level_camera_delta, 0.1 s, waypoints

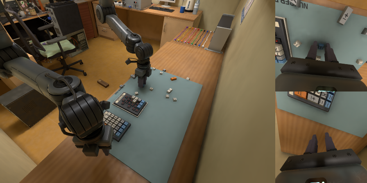R -112 437 159, 0 100 0, 100 0 -3, 28. L 37 509 573, 0 100 0, 52 0 86, 28. Base. Camera 537, 1 71 70, 100 -2 0

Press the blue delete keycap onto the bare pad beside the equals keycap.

R500499500500499500500 L500502500500499500482 B500499500
